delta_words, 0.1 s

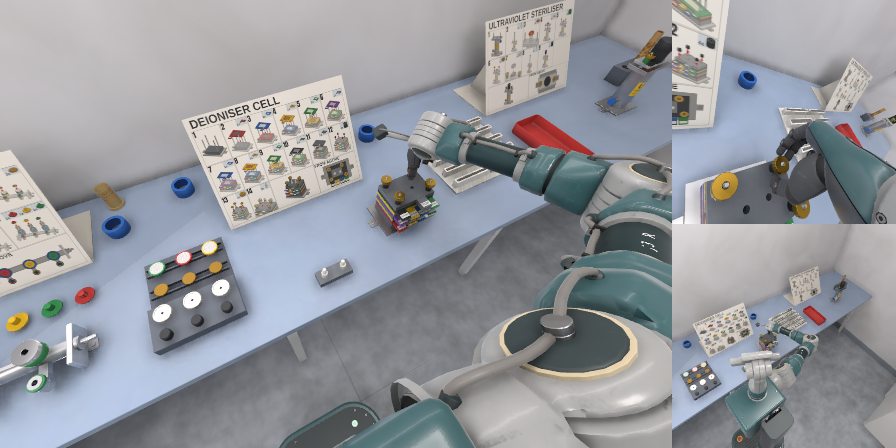R 200 583 579, 2 100 0, 29 -1 96, 29, tips 15 24 124, 24 69 125, 6 69 125, -10 40 65, -22 40 56. Base. Head -27 55. Camera 714, 0 82 57, 100 0 0

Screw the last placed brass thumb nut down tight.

R up 1 ccw 24 close 1t500499500i500500500m500500500r499500501l500500502 B500500500
